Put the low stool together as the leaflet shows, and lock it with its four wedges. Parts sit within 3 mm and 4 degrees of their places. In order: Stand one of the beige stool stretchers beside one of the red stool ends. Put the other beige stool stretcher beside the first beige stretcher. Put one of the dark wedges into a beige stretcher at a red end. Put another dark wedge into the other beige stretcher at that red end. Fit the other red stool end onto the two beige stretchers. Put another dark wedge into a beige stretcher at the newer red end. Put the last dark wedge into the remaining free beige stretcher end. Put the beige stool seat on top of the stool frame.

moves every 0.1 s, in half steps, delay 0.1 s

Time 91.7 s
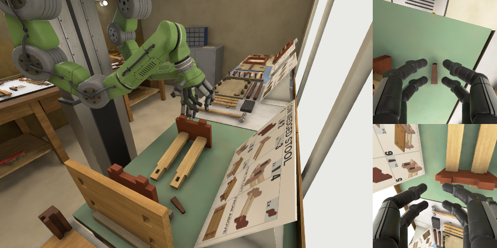C532 R512567390540592502419534548026t518479647i518521647m482521646r482479646e420548386 L499607439500600500529500596026t518521646i518479647m482479647r482521646e433549478

L498498501
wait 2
L497516499
L497532499
L498538501
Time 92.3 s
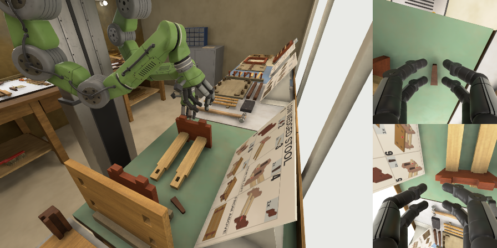C532 R512567390540592502419534548026t518479647i518521647m482521646r482479646e420548386 L499610439500600500529500596026t518521646i518479647m482479647r482521646e433550478

L498538501500502500500
L497532499
L497524499
L498514501
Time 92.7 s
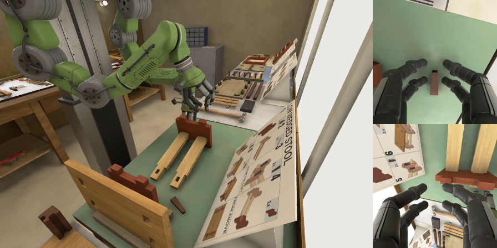C532 R512567390540592502419534548026t518479647i518521647m482521646r482479646e420548386 L499617439500600500530500595026t518521646i518479647m482479647r482521646e433551478

hold
hold
Lt500496500i500505500m500505500r500496500
hold
